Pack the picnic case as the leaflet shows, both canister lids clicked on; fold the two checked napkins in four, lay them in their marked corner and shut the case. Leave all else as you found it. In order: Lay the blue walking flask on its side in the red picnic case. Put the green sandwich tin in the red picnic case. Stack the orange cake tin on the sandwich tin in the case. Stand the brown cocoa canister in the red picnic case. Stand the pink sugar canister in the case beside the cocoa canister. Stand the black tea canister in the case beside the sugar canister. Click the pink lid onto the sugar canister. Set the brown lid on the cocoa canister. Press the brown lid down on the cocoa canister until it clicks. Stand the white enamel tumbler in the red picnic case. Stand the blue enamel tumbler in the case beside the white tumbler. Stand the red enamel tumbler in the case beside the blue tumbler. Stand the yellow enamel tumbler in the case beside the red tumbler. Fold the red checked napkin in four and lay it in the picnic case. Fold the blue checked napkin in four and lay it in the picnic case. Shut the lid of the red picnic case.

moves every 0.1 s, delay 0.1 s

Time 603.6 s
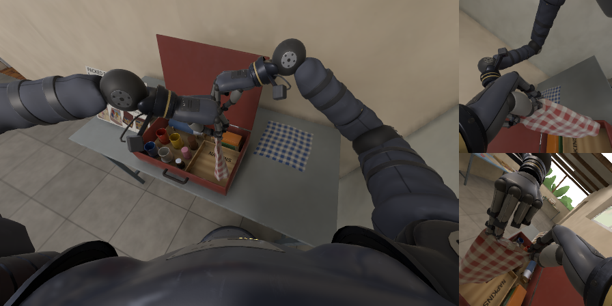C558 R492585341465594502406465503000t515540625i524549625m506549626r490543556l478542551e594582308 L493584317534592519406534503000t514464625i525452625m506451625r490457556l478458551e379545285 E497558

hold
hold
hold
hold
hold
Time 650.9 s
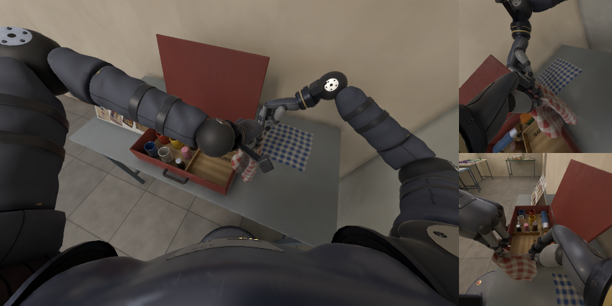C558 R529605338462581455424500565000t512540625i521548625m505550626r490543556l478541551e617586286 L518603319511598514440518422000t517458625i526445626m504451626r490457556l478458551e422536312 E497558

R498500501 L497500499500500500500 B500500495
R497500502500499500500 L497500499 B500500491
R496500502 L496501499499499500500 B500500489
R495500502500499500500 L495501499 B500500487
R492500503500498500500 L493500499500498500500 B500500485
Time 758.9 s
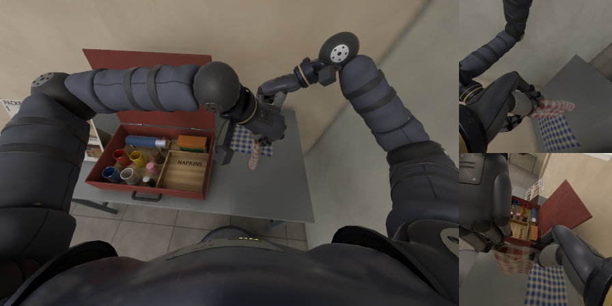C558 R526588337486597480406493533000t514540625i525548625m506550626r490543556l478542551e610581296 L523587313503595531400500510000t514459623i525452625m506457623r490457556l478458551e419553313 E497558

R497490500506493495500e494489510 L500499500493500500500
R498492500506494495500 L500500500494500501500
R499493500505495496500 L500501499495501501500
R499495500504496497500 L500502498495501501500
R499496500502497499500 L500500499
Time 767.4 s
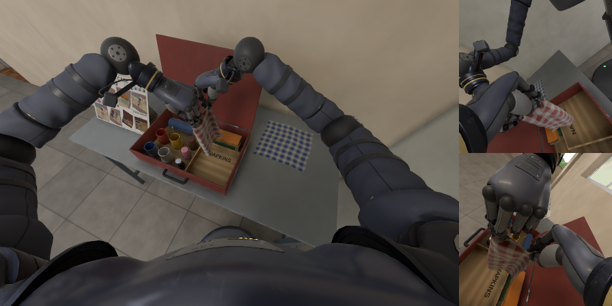C558 R478595356486599506410485541000t514540625i525548625m506550626r490543556l478542551e572583316 L469592335522597511409516538000t514459624i525452625m506457623r490457556l478458551e384568288 E497558

R486510505 L485509507499503500500e497499497
R491507503501502501500 L490507504499502500500e498499498
R495504503 L493505503
R498502501
hold
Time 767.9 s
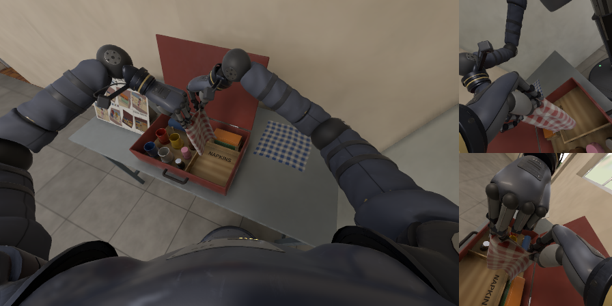C558 R472599359485599508412483544000t514540625i525548625m506550626r490543556l478542551e569585315 L462597337523597509410517541000t514459624i525452625m506457623r490457556l478458551e383569287 E497558

hold
hold
hold
hold
hold
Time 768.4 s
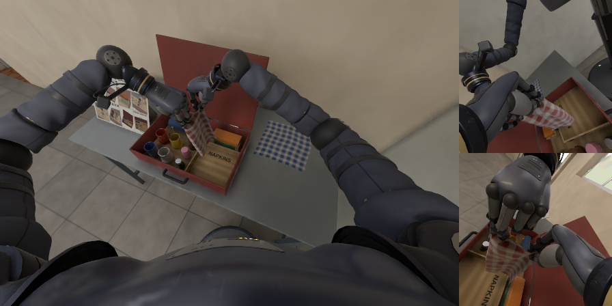C558 R472599359485599508412483544000t514540625i525548625m506550626r490543556l478542551e569585315 L462597337523597509410517541000t514459624i525452625m506457623r490457556l478458551e383569287 E497558

hold
hold
hold
hold
hold
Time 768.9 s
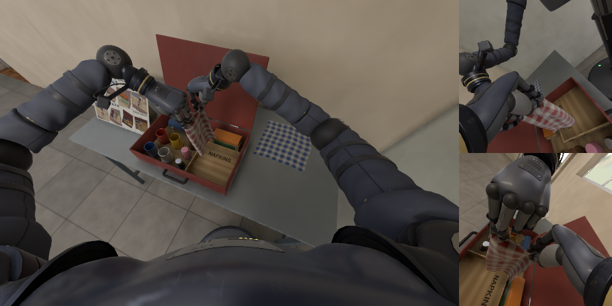C558 R472599359485599508412483544000t514540625i525548625m506550626r490543556l478542551e569585315 L462597337523597509410517541000t514459624i525452625m506457623r490457556l478458551e383569287 E497558

hold
hold
hold
hold
hold
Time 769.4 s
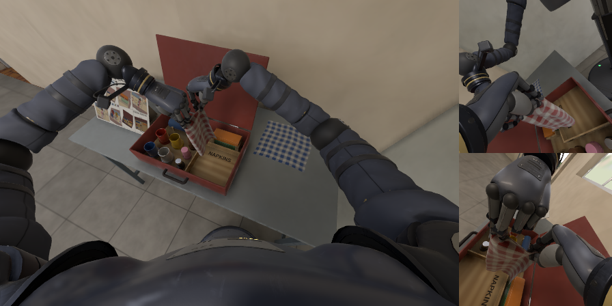C558 R472599359485599508412483544000t514540625i525548625m506550626r490543556l478542551e569585315 L462597337523597509410517541000t514459624i525452625m506457623r490457556l478458551e383569287 E497558

hold
hold
hold
hold
hold
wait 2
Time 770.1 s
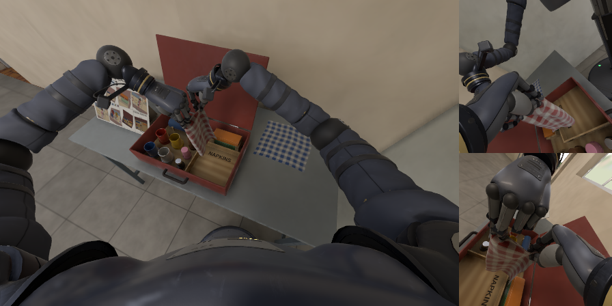C558 R472599359485599508412483544000t514540625i525548625m506550626r490543556l478542551e569585315 L462597337523597509410517541000t514459624i525452625m506457623r490457556l478458551e383569287 E497558

hold
R500501500499500501500
R499503500498500501500 L500500500499500500500
R499505500496500502500 L499501500497500501500
R499508500495500503500 L499502500497500501500
R499512500495500503500 L499505501497500501500
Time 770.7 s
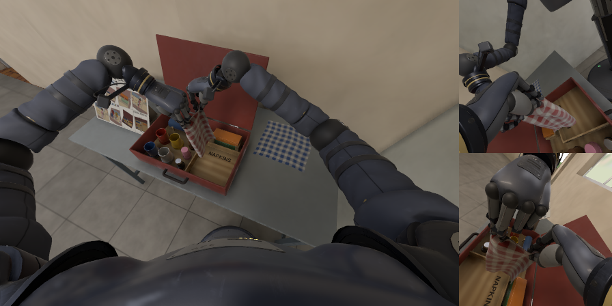C558 R471600358482598504412483545000t514540625i525548625m506550626r490543556l478542551e568586315 L462597337522597507410518540000t514459624i525452625m506457623r490457556l478458551e383569287 E497558

R498515499495500502500 L499509500496501501500
R498518499496500502500 L498512500497501501500
R498519500496500502500 L498514500498500501500
R498518500 L498516500
R498517500 L498516500
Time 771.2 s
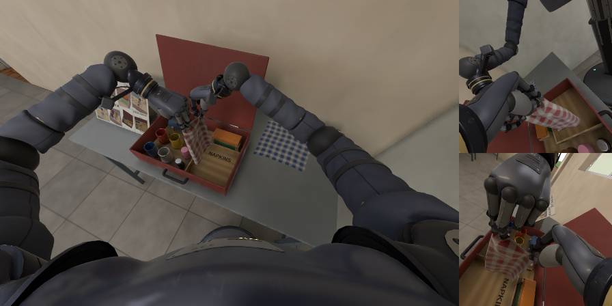C558 R470609358478598496413483546000t514540625i525548625m506550626r490543556l478542551e568591312 L461603337520598502410518540000t514459624i525452625m506457623r490457556l478458551e384571288 E497558

R499515500 L498515500
R499512500 L499512500
R499509500 L499509500
R500506500 L500506500
R500503500 L500503500
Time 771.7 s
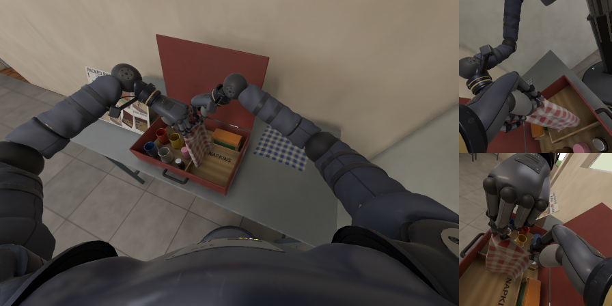C558 R469616358479598496413483546000t514540625i525548625m506550626r490543556l478542551e567594311 L460610337520598502410518540000t514459624i525452625m506457623r490457556l478458551e384574287 E497558

hold
hold
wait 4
R501504499 L501503499
R503508499500500499500 L503507499
R504509498 L505510498
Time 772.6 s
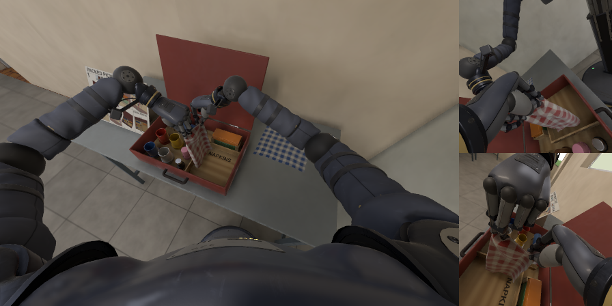C558 R470618358479598496413483546000t514540625i525548625m506550626r490543556l478542551e568595310 L461611337520598502410518540000t514459624i525452625m506457623r490457556l478458551e385575287 E497558

R506509498500500499500 L506510497
R508509497500500499500 L508509496
R510507496500500499500 L510507495e502500502
R512506494500500499500 L513506494500500501500
R514507493499500498500 L514506494
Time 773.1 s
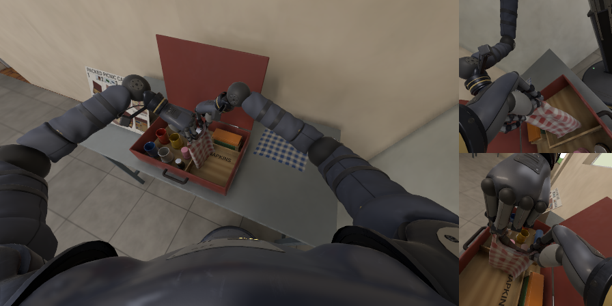C558 R474622356481598496413485546000t514540625i525548625m506550626r490543556l478542551e572597308 L466616335520598502410517540000t514459624i525452625m506457623r490457556l478458551e386576287 E497558

R514508494 L516507493500500501500
R514508494 L515508494501500501500
R514509494500500499500 L515509494501500501500
R515510494 L515511493501500501500
R514511494500499499500 L515512493501499501500
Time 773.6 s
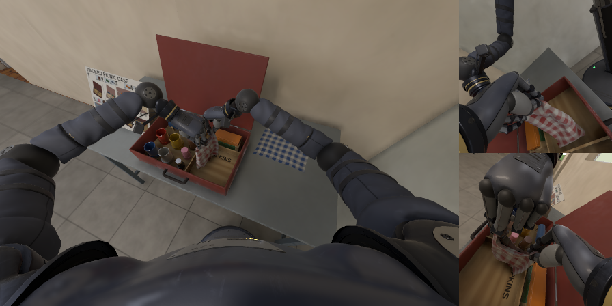C558 R482627353483598495412487546000t514540625i525548625m506550626r490543556l478542551e579599305 L474621332518598503410515540000t514459624i525452625m506457623r490457556l478458551e389579289 E497558

R514513494e514501494 L514513493501499501500
R513513494499500498500e513501494 L514513494501500502500
R513513494 L514513494
R513514494 L514514494501500501500
R513515495500500499500 L513514494501500501500
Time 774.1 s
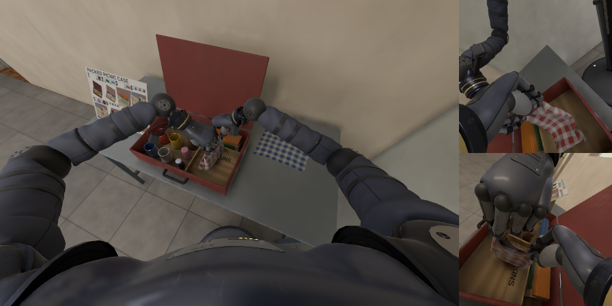C558 R490635349485599494412490546000t514540625i525548625m506550626r490543556l478542551e585601301 L481628329515599505409512539000t514459624i525452625m506457623r490457556l478458551e392582290 E497558

R512514495 L513514494501500501500
R512514494500500499500 L512514494501500501500
R512513494500500498500 L512513495501500501500
R512513495 L512513495501500502500e507503505
R511512496499499499500 L512513495e507502505
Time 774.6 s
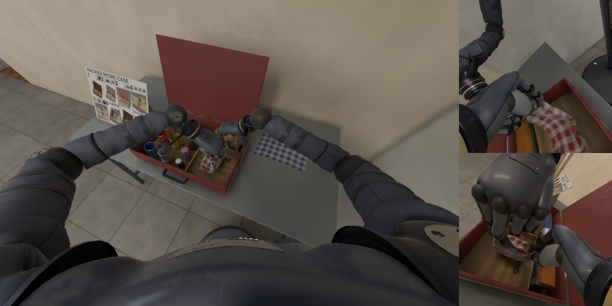C558 R496641347487599494412491546000t514540625i525548625m506550626r490543556l478542551e589602297 L487635326513599506409510540000t514459624i525452625m506457623r490457556l478458551e395586291 E497558

R510512496 L511511495
R509511496500500499500 L510510496500499501500
R509511495 L509510496501499501500
R508508496500500499500 L509509496501500501500
R507508497500500498500 L508509496
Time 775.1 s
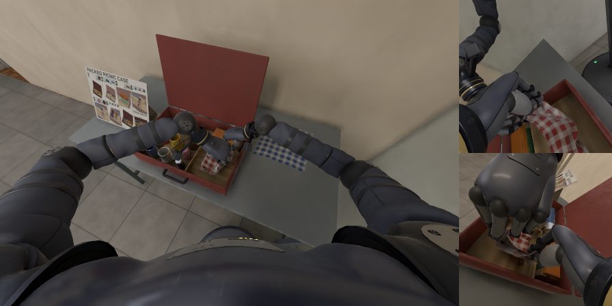C558 R501647345489599494411493545000t514540625i525548625m506550626r490543556l478542551e593604293 L493641324511599508408507539000t514459624i525452625m506457623r490457556l478458551e399587293 E497558

R506507497 L507508497
R506506498 L505506497
R503504499 L503503498501500501500
R501501500500500499500
L500500500500500500500
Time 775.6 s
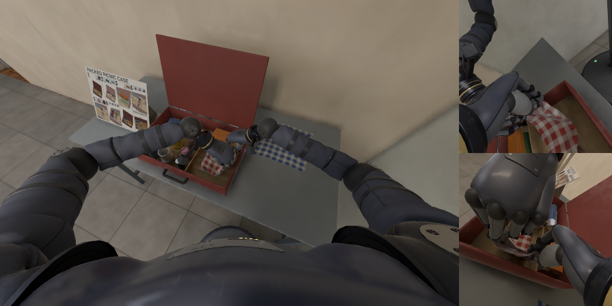C558 R504650344491599494411495545000t514540625i525548625m506550626r490543556l478542551e595604292 L496644323509599508408505539000t514459624i525452625m506457623r490457556l478458551e401589294 E497558

hold
hold
hold
R498495501500500501500 L498495501
R495491502 L495490502
R492488503500500501500 L492487503
